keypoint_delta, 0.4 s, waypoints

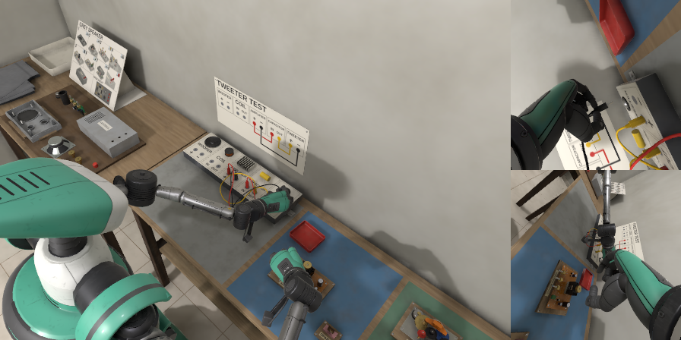R 100 941 504, 34 87 35, -60 -9 79, 16, tips 17 25 106, 17 69 107, 6 43 74, -10 40 66, -21 39 60. L 93 1026 853, 13 32 94, -99 -1 14, 1, tips 18 -34 106, 19 -56 109, 6 -45 65, -10 -42 58, -21 -41 53. Base. Camera 1940, 0 73 68, 100 -1 0

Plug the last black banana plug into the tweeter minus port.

R500500500502500497497499504t500500500i500500500m500500500r500500500l500500500 L490528504504497500495498501t500497498i501504498m500500500r500500500l501500500 B500500500
